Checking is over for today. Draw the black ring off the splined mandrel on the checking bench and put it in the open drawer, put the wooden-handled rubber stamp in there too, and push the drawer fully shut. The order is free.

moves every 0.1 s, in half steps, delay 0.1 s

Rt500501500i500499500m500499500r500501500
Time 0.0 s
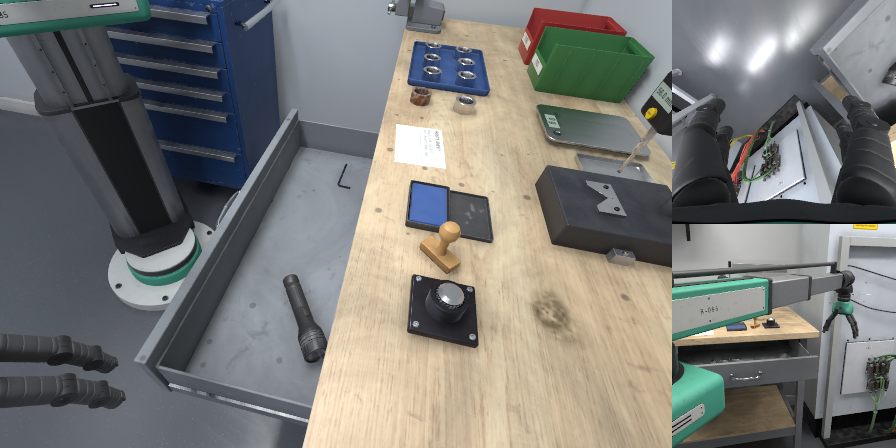C547 R439589262500600500584500554126t518426647i518574647m482574647r482426647e428527285

R506500502498502500500t500509500i500491500m500491500r500509500
R517500507494506498500t500512500i500488500m500488500r500512500
R531500512488512495500t500511500i500489500m500489500r500511500
R541498517485516493500t500508499i500490499m500490499r500510499
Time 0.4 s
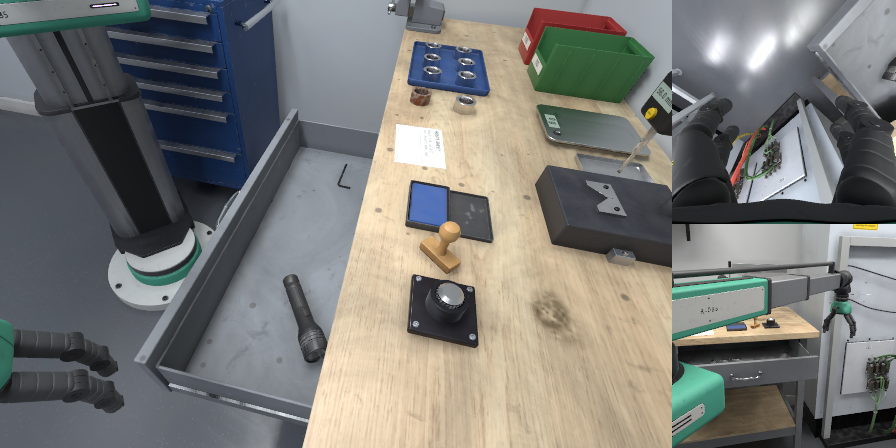C547 R442589263501600497586501551111t518436647i518564647m482564647r482436647e429527286

R552496524481518490500t500506500i500489500m500489500r500511500
R560494527479520490500t500505500i500489500m500489500r500511500
R568490529479522488500t500506500i500489500m500489500r500511500
R574488530479522486500t500507500i500496500m500496500r500504500
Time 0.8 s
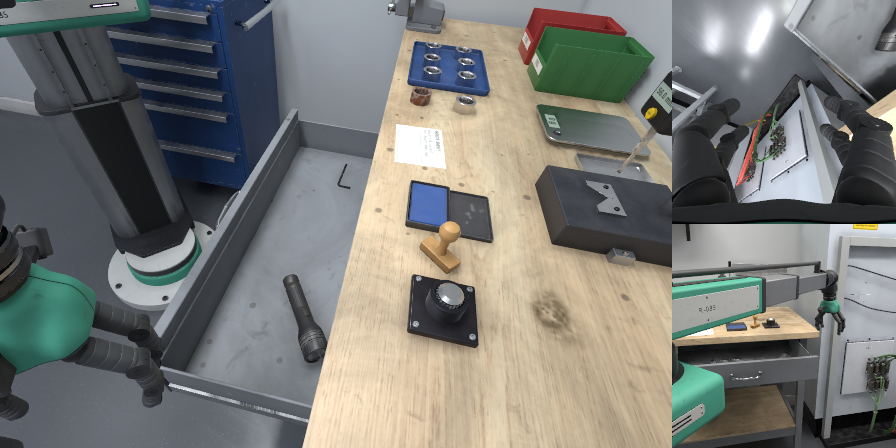C547 R454588268507598481593501538091t518444647i518551647m482551647r482449647e436527299

R582486532479520486500t500508500i500496500m500496500r500504500
R588486535481516486500i500499500m500499500r500501500
R590488535485510487500t500506500i500484499m500484499r500516499
R592490535489504489500t500501500i500498500m500498500r500502500
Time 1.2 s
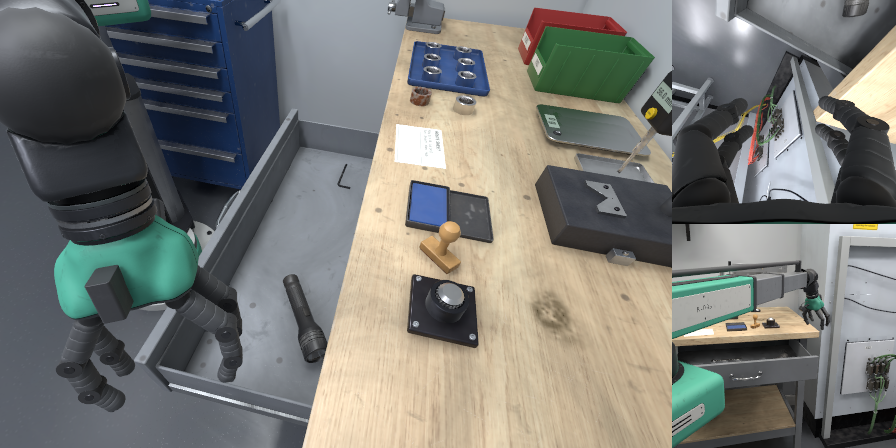C547 R473585275513593466597496525078t518452647i518547647m482547647r482453647e448527315

R592494535494500494500t500504500i500493500m500493500r500507500
R592498535498494498500t500501500i500506500m500506500r500494500
R592498533498490500500
R592500533500488500500
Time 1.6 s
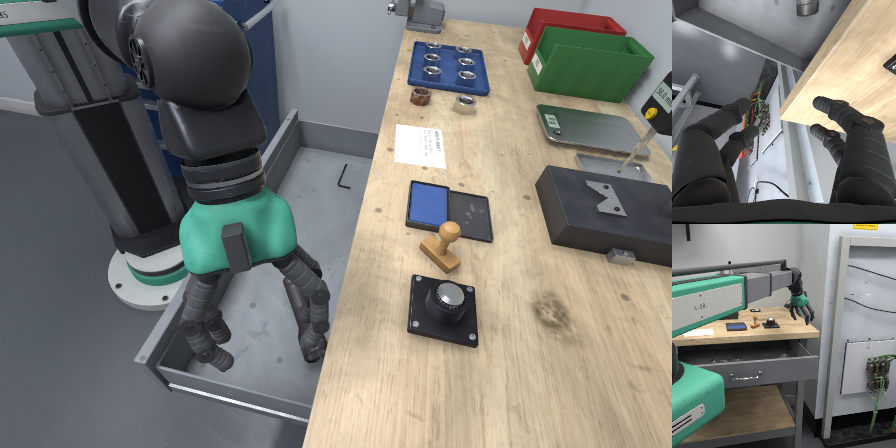C547 R493583283517591463596493527070t518455647i518541647m482541647r482459647e464527324

R592502533502488500500
R594504533504488502500
R592506535506490504500
R592508533509490509500
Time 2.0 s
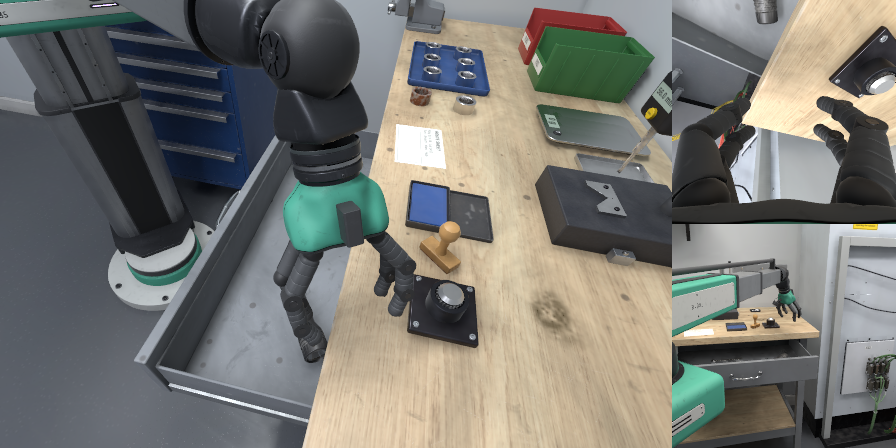C547 R514584291519592466594494535073t518455647i518545647m482545647r482455647e482527329

R594510533511490511500
R594510533511490511500
R588508531507490509500
R580506528506492506500
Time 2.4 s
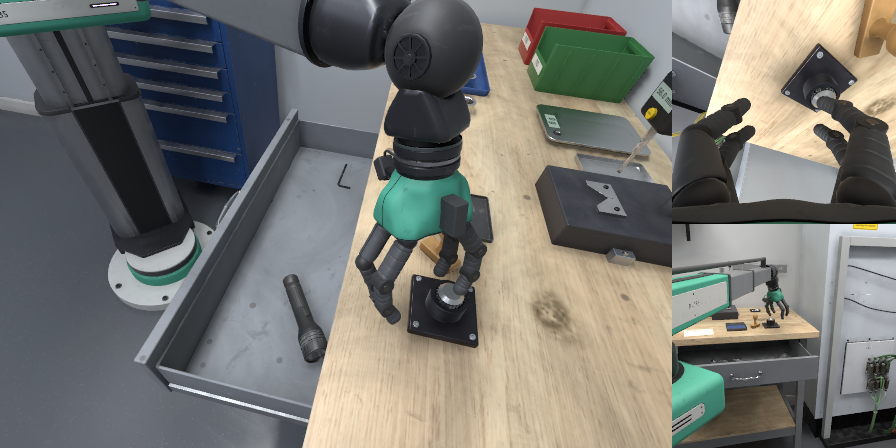C547 R534586299513596474591499542073t518455647i518545647m482545647r482455646e504527331

R562504523506494504500
R547502518504494502500
R527500510
R512500505
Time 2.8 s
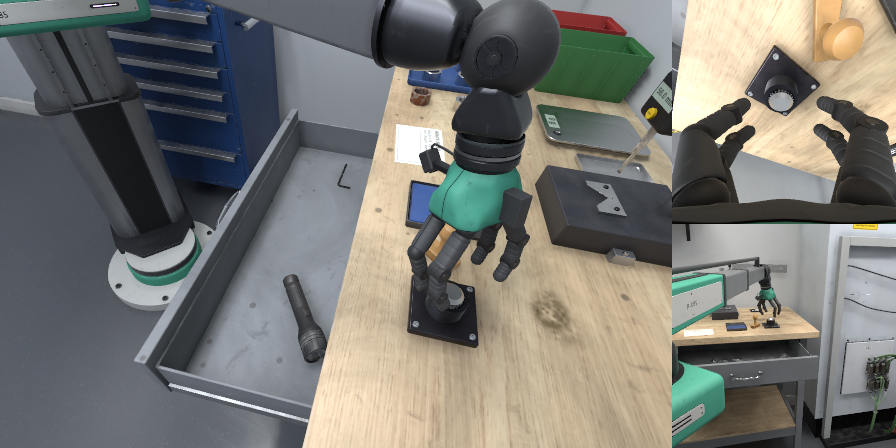C547 R547587304511597477589500546073t518455647i518545647m482545647r482455646e519527333

hold
hold
hold
R500512500e498512500
R500528500e498528500
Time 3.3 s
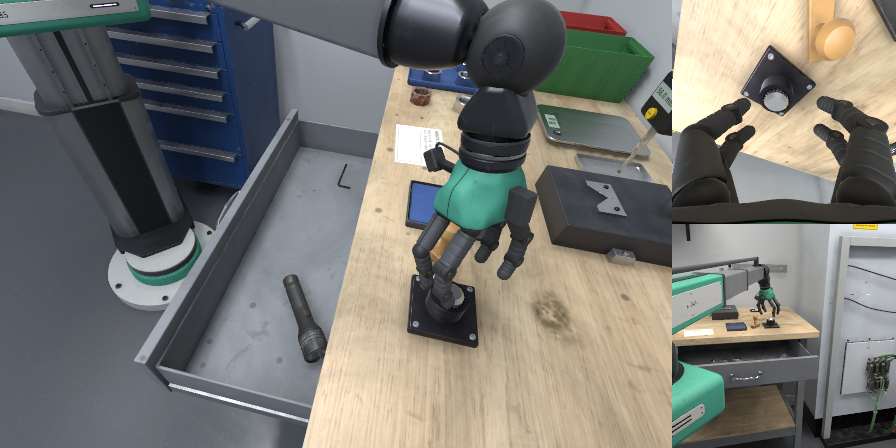C547 R548587305512597477589500546073t518455647i518545647m482545647r482455646e520527333

R500542500e498538500
R500546500e498544500
R500540500e498542502
R500526500e498528502
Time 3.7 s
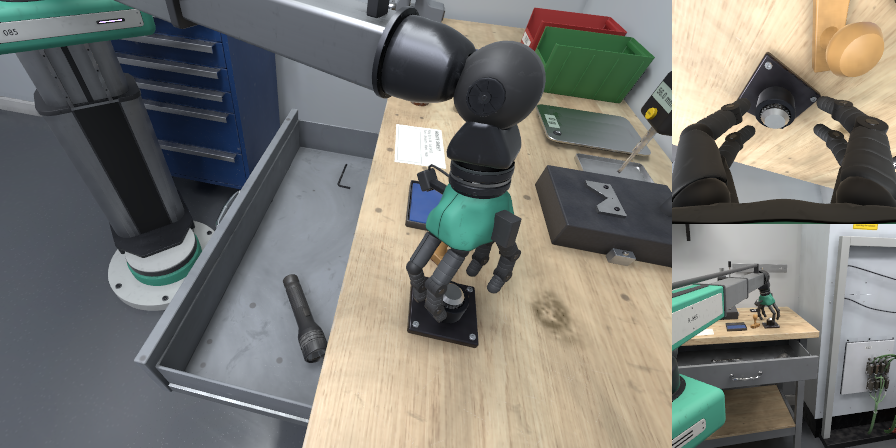C547 R548596305512597477589500546073t518455647i518545647m482545647r482455646e520535333

R500510500
hold
hold
hold
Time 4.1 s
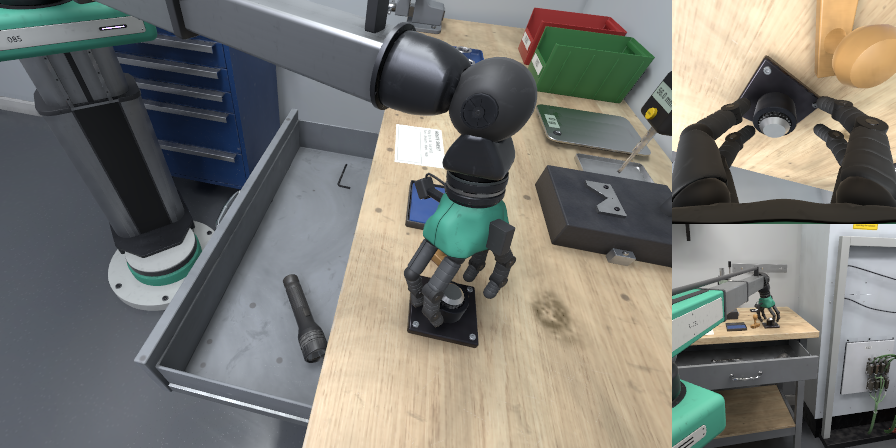C547 R548598305512597477589500546073t518455647i518545647m482545647r482455646e520539333

R498500498t500502500i500497500m500497500r500503500
R494500498t500511500i500489500m500489500r500511500
R492500497t500512500i500488500m500488500r500512500
R490500497t500512500i500488500m500488500r500512500
R492500495t500512500i500488500m500488500r500512500
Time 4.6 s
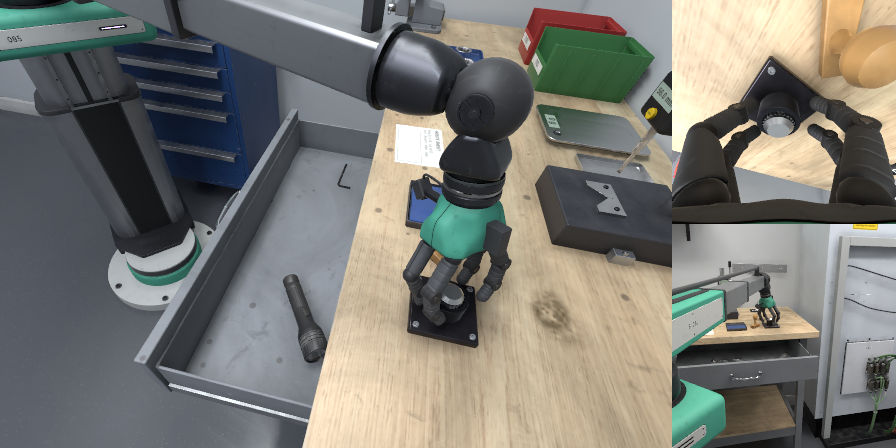C547 R547598304512597477589500546054t518465647i518535647m482535647r482465647e519539333

R494500496t500512500i500488500m500488500r500512500
Rt500511500i500488500m500488500r500512500
Rt500505498i500493498m500493498r500507498
Rt500512495i500482493m500482493r500517493
R500502500t500520491i500471487m500471487r500528487
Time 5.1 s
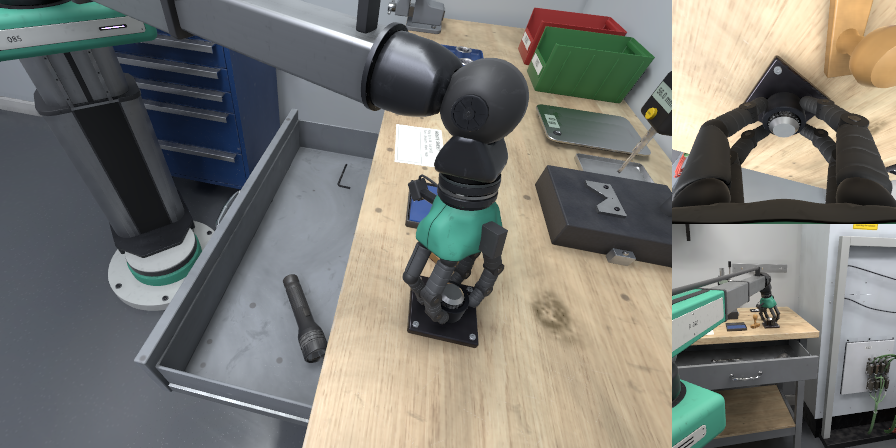C547 R545598303512597477589500546034t519475648i518526647m482526647r482475647e518539332

Rt500518493i500475490m500475490r500525490
Rt500515494i500479492m500479492r500521492
Rt499514495
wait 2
R500494500
R500482500e498482502
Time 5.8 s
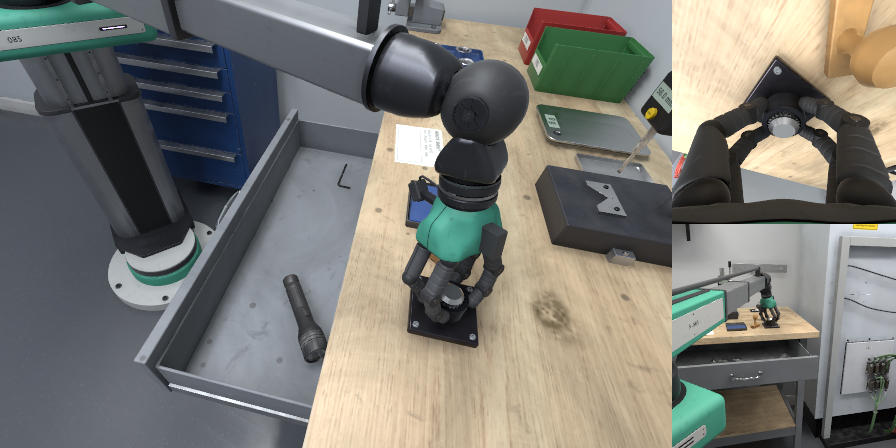C547 R545598303512597477589500546032t519476646i518524646m482524646r482476646e518539332

R500464500t499516494i500477491m500477491r500523491e498468504
R500452500t499518493i500474489m500474489r500526489e498458504
R500450500t499521492i500471487m500471487r500529487e496456504
R500458500t499522491i500469486m500469486r500531486e498460502
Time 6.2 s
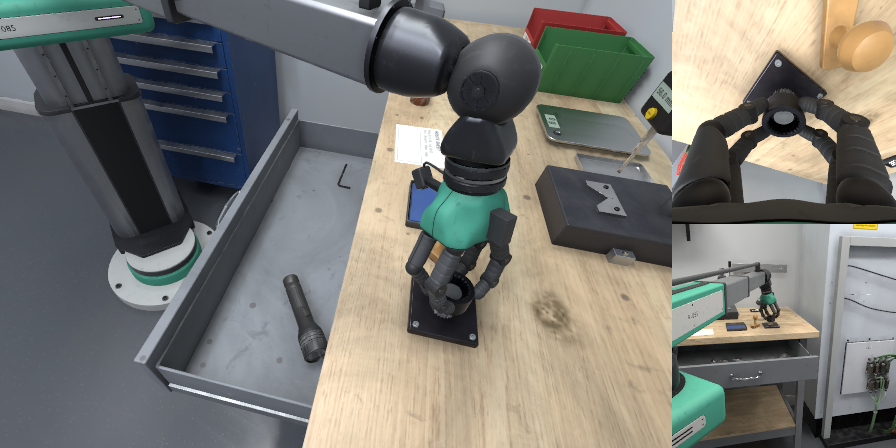C547 R545592303512597477589500546032t519476646i518524646m482524646r482476646e518532332

R500472500e498474500
hold
hold
hold
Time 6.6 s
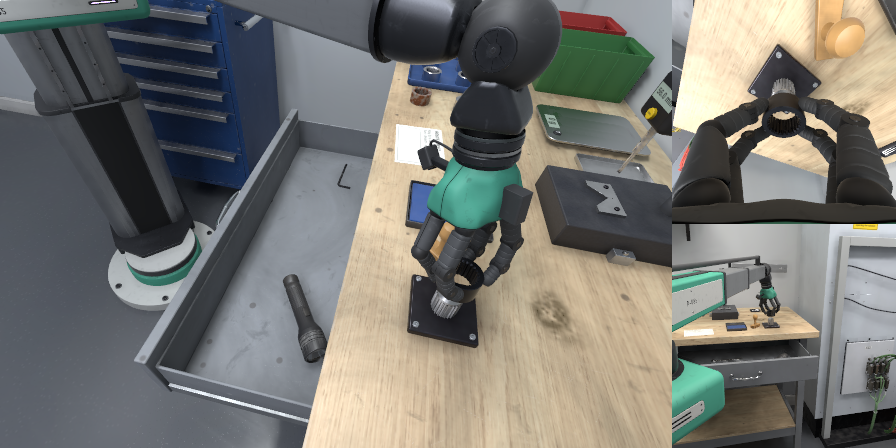C547 R546585303512597477589500546031t519476646i518524646m482524645r482476645e518526332

R498498502
hold
R494500504
R479500508500498500500
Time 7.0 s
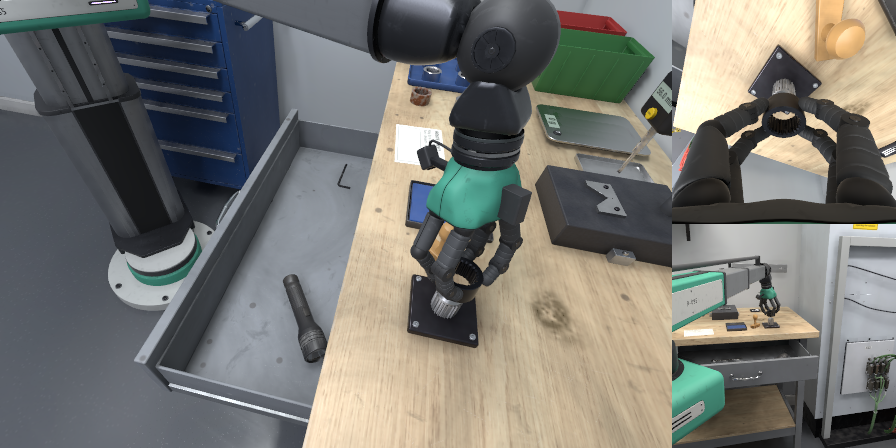C547 R545585304512597477589500546031t519477646i518524646m482524645r482476645e518526332

R459500517500494500500
R438498527500490500500
R425498536500488500500
R418498548500486500500
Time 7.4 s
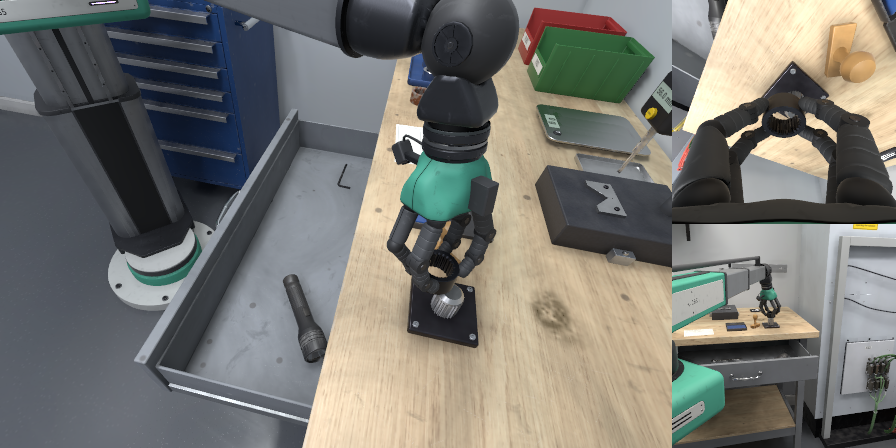C547 R537586307513597478587500550031t519477646i518524646m482524645r482476645e509526336

R417500560500484500500
R420500570500482500500
R428500575500480500500
R435500581500480500500
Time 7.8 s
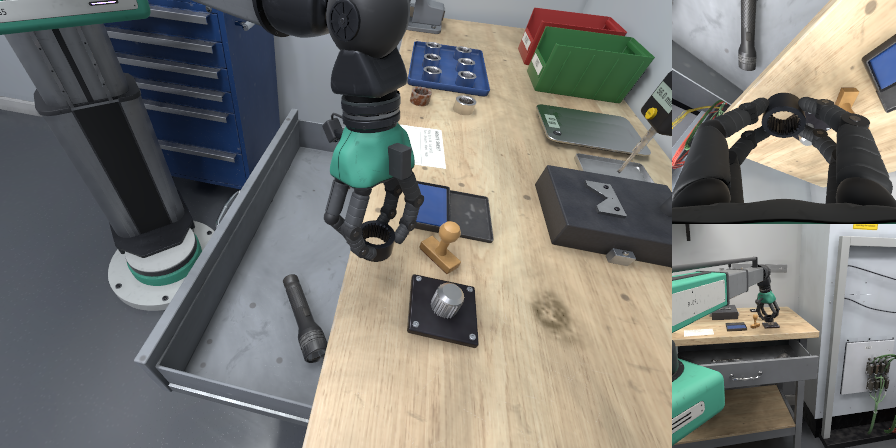C547 R519586320515597479580500560031t519477646i518524646m482524645r482476645e489526348

R445500588500478500500
R455500593500476500500
R463500593502476500500
R473500588502478500500
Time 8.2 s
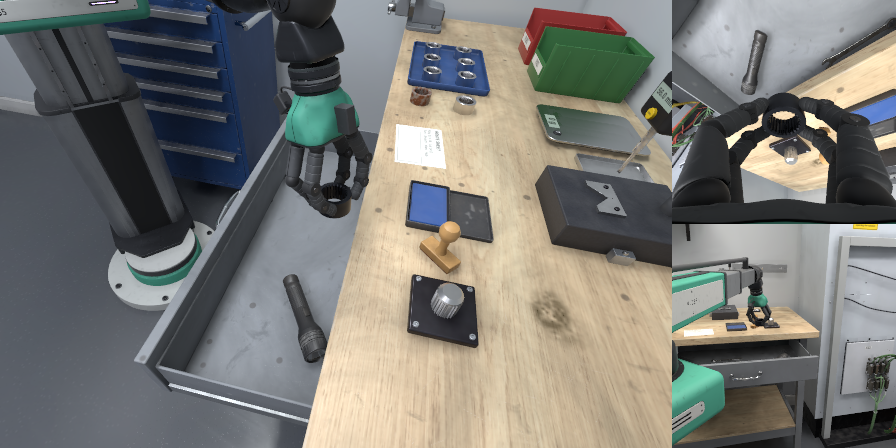C547 R506586339519596482569500573031t519477646i518524646m482524645r482476645e474526365

R482500577500480502500
R489500557500484502500
R493500538500490500500
R499500518
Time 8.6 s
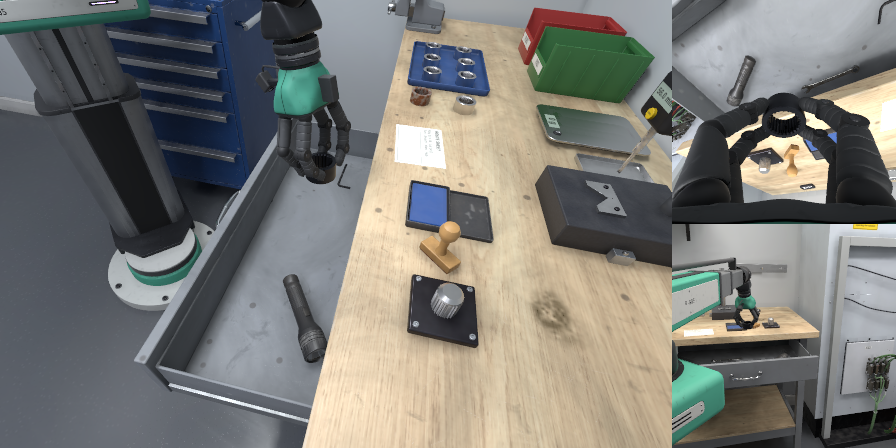C547 R501586356521597485557501582031t519477646i518524646m482524645r482476645e467526379

hold
R500500498502500500500
hold
hold
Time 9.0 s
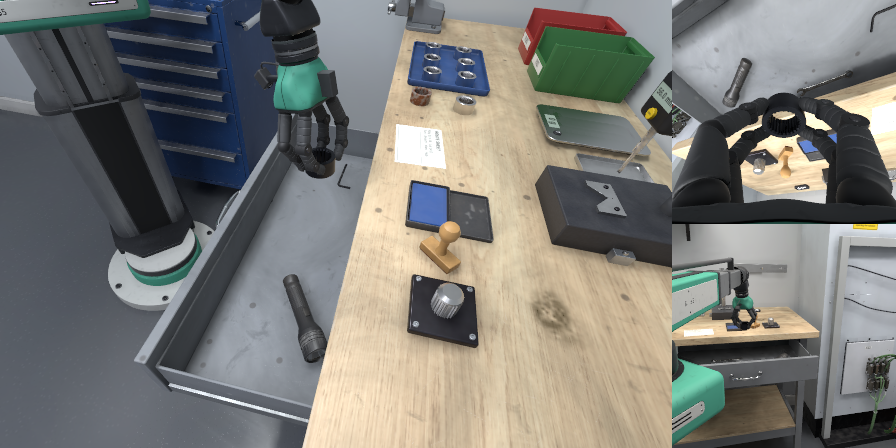C547 R501586358522597486555500583031t519477646i518524646m482524645r482476645e467526380

R500500502
R500506502e500508502
R500518500e500520502
R500530500e500532502
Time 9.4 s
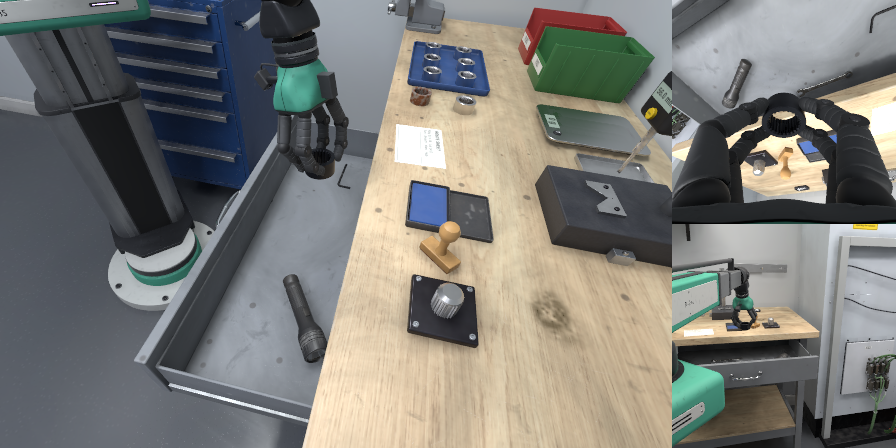C547 R501587358522597486555500583031t519477646i518524646m482524645r482476645e467527380

R500540500e500538500
R500548500e502542500
R500556500e504544498
R500554500e502542498
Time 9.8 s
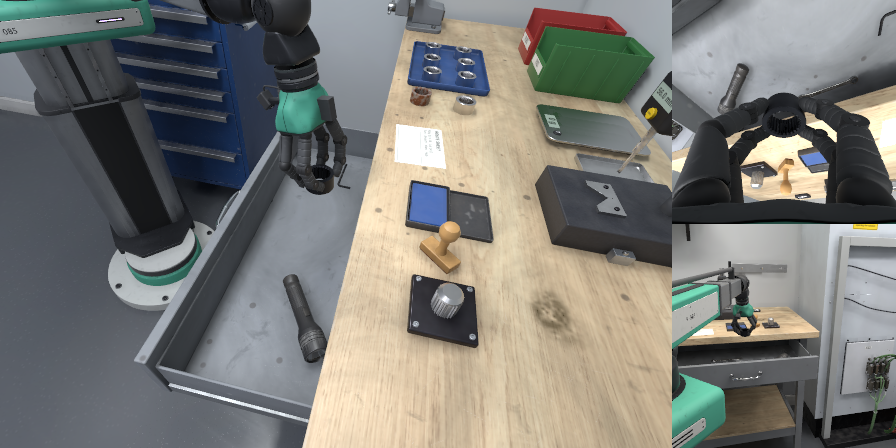C547 R501596358521597486555500583031t519477646i518524646m482524645r482476645e467535380

R500554500e500542500
R500552500t499521492i501469486m501470486r501530487e500542500
R500554500e500542500
R498554500e500542500
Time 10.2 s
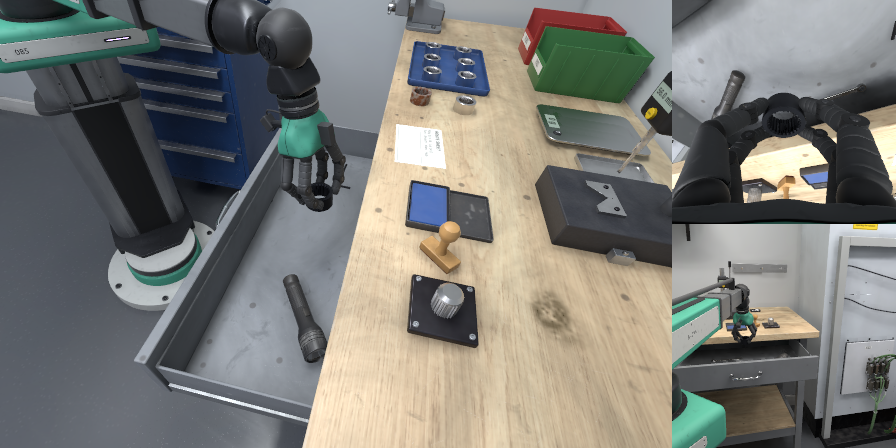C547 R501606358521597487555500583031t519476646i518524646m482524645r482476645e467545380

R498552500e500542500
R500552500e500542502
R500554500e502542500
R500552500e500542500
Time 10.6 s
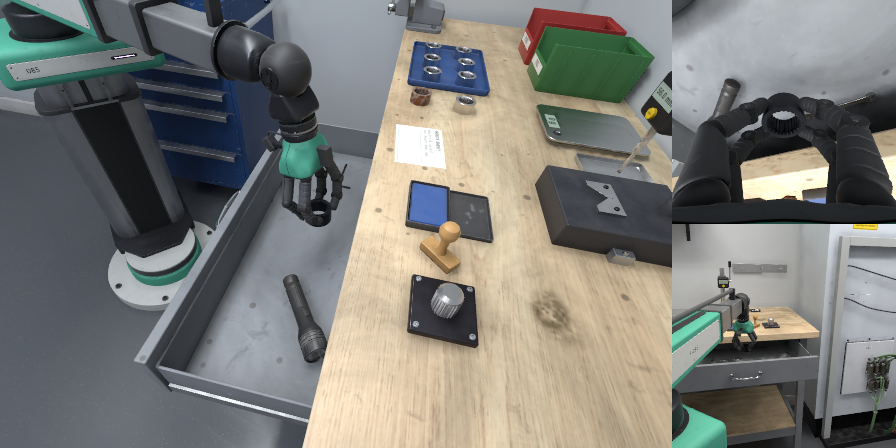C547 R501616358521597486555500583031t519476646i518524646m482523645r482476645e467555380

R500552500e500542500
R500554500e502542500
R500552500i501469486m501470487r501530487e500542502
R500552500e500542502
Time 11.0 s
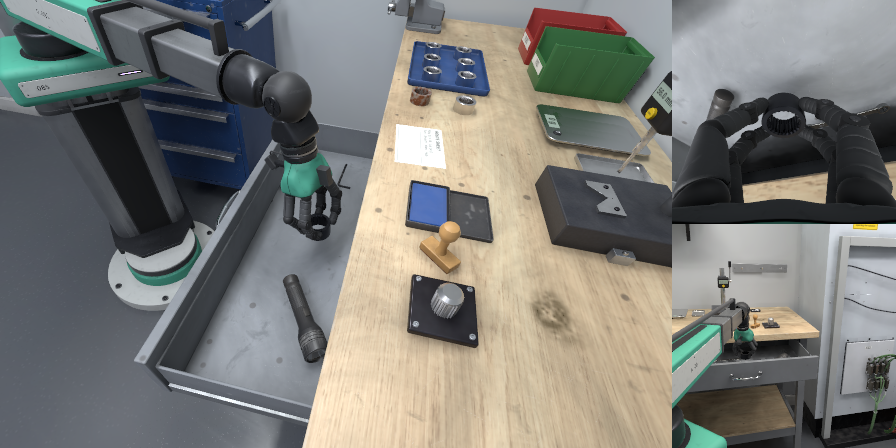C547 R501626358521597487555500583031t519476646i518524646m482523645r482476645e467565380

R500552502e500542502
R500546502i501469486m501470487r501530487e498542504
R500536500i501469486m501470487r501530487e496538504
R500522500i501469486m501470487r501530487e496524502
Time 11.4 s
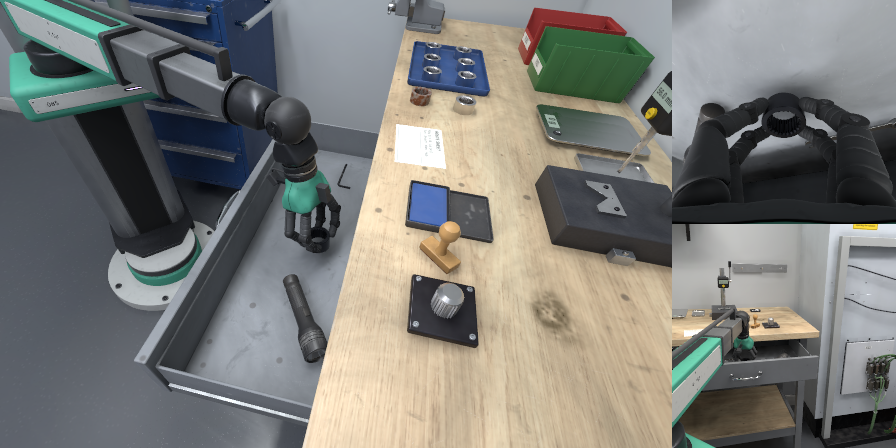C547 R501635358521597486555500583031t519476646i518524646m482523645r482476645e467575380

R498508500i501469486m501470487r501530487e498510500
Ri501469486m501470487r501530487
Ri501469486m501470487r501530487
Ri501469486m501470487r501530487
Ri501469486m501470487r501530487
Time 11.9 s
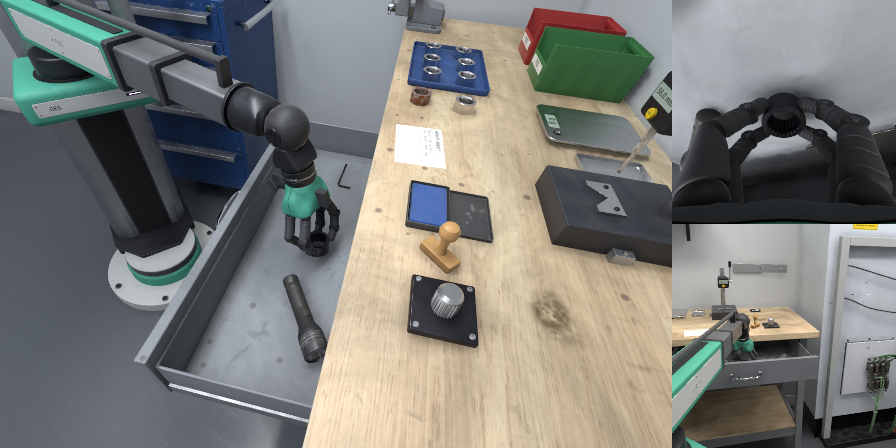C547 R501637358522597486555500583031t519476646i518524646m482523645r482476645e467578380

Ri501469486m501470487r501530487
Ri501469486m501470487r501530487
R500502500i501469486m501470487r501530487
R500504500i501469486m501470487r501530487
R500506500i501469486m502470487r502530487
R500506500i502469486m502470487r502530487
R500508500i502469486m502470487r502530487e500510502
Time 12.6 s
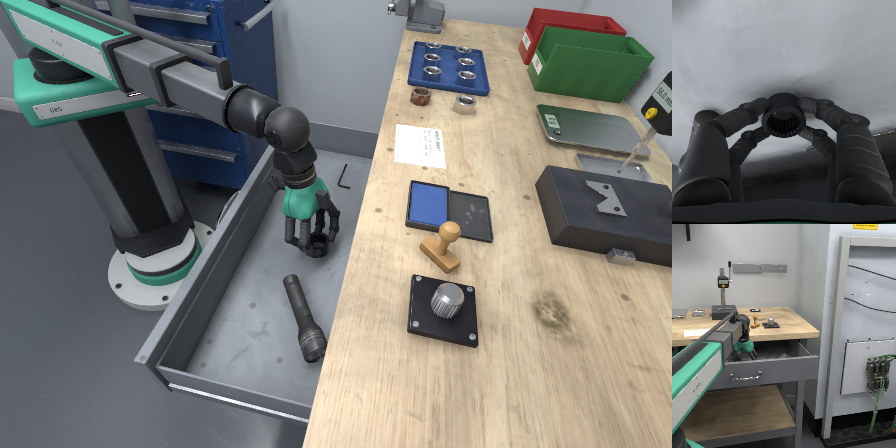C547 R501638358521597486555500583031t519476646i518524646m482523645r482476645e467579380

R500508500i502469486m502470487r502530487e500510502
R500508500i502469486m502470487r502530487e500510502
R500508500i502469486m502470487r502530487e500510502
R500496500i502469486m502470487r502531487e498498500
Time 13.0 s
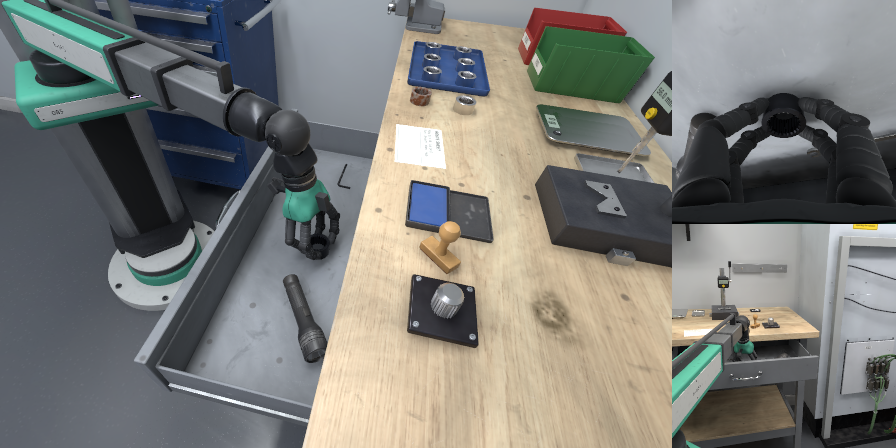C547 R501640358522597486555500583031t519477646i518523645m482524645r482476645e467580380

Re498494500
hold
hold
hold
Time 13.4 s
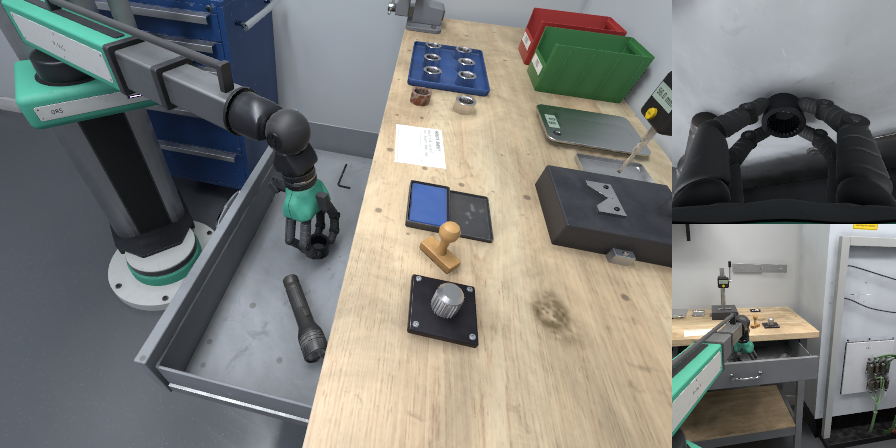C547 R501639358521597486555500583031t519477646i518523645m482524645r482476645e467580380

R500502500t500511496i500484495m500484495r500516495
Rt500501500i500499500m500499500r500501500
Rt500498500i500501500m500501500r500499500
Rt500497500i500502500m500502500r500498500
Rt500497500i500503500m500503500r500497500
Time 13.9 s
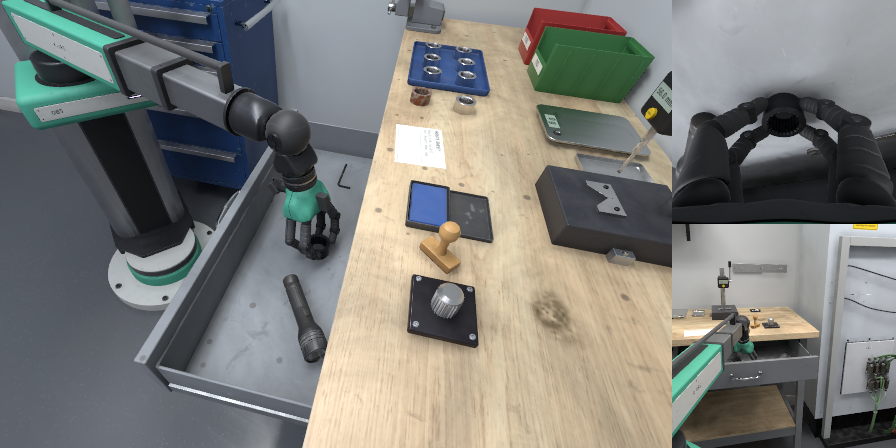C547 R501640358521597486555500583035t519474646i518526646m482526646r482474646e467580380

Rt500494500i500506500m500506500r500494500
Rt499494500i500508500m500508500r500493500
Rt499495501i500506501m500505501
Ri500503501
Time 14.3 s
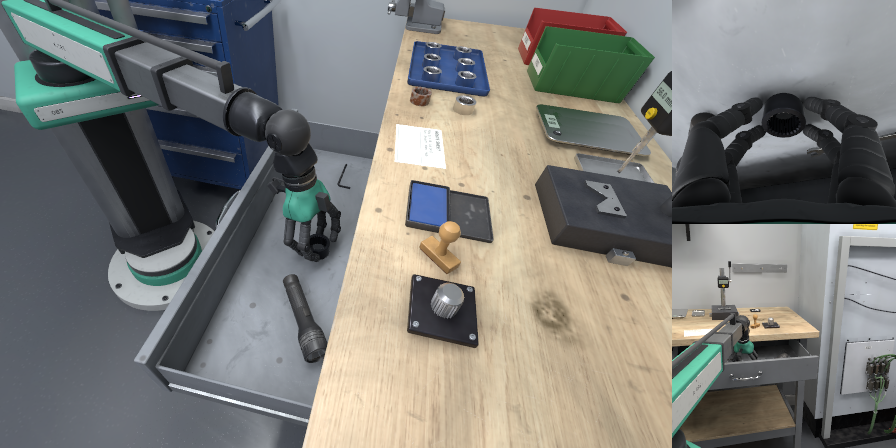C547 R501640358521597486555500583048t519468646i518532646m482532646r482468646e467580380

Rr500499501
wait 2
R500496500
R500488500e500488500
R500476500e500476500
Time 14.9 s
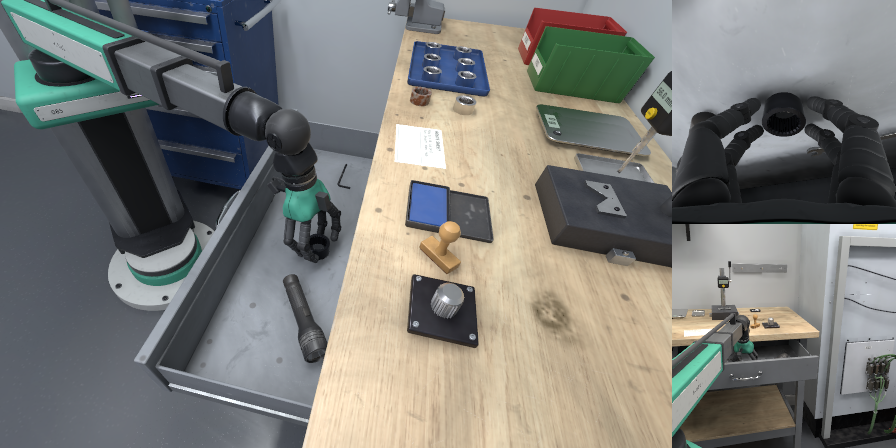C547 R501639358522597486555500583051t518467647i518534647m482533647r482466647e467580380

R500464500e500464500
R500454500e498458502
R500446500e494456504
R500444500e494458504
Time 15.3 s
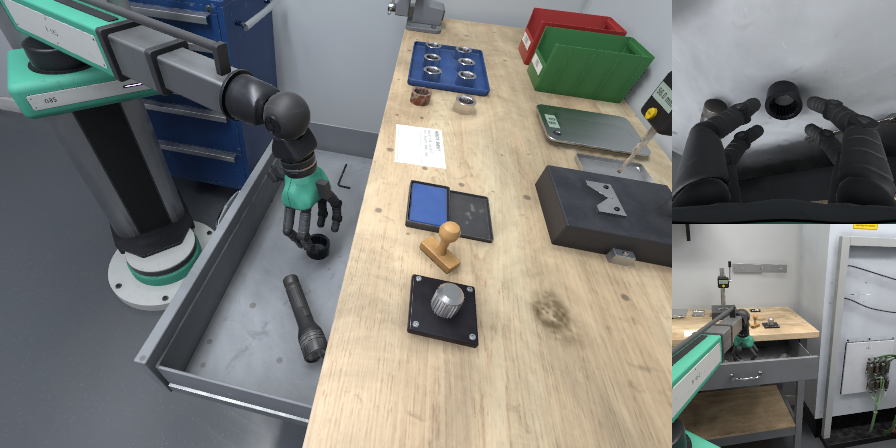C547 R501631358522597486555500583051t518467647i518534647m482533647r482466647e467573380

R500444500e496458504
R500446500e498458502
R500444500e498458502
R500446500e498458502
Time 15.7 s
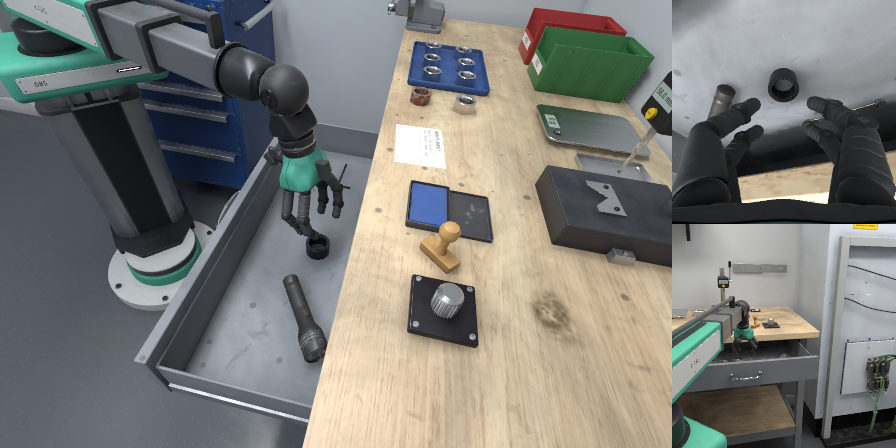C547 R501621358523596485555500583051t518467647i518534647m482533647r482466647e466563381

R500444500e498458502
R500446500e500458500
R500446500e500458500
R500446500e500458500
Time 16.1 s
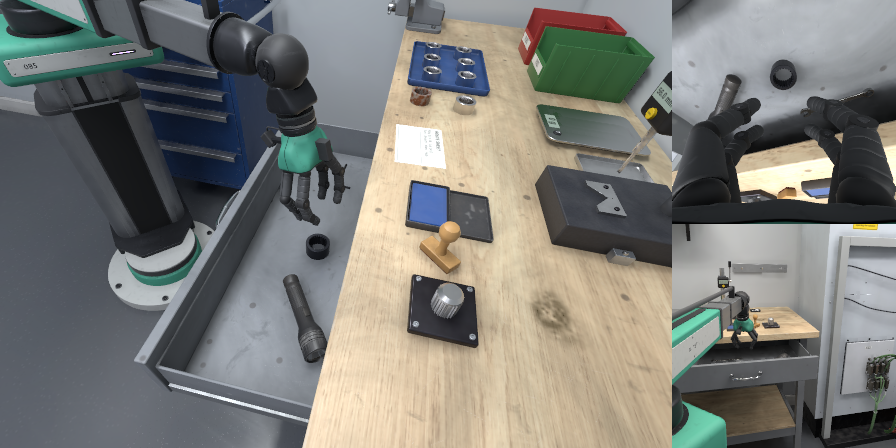C547 R501611358523596485555500583051t518467647i518534647m482533647r482466647e466553381

R500446500e498458502
R500446500e498458500
R500452500e502458498
R500464500e504462496
